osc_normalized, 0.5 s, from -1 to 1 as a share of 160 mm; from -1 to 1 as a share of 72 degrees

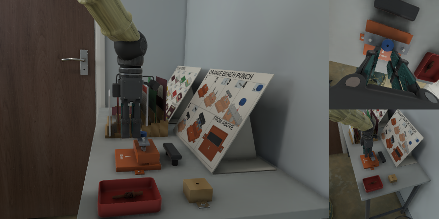R 664 35 95, 1 0 -100, 10 -100 0, 28. Camera 673 -664 287, 12 98 -18, 99 -11 3

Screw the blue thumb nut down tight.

[0.397, 0.057, -0.005, -0.001, 0.002, 0.003, 0.50]
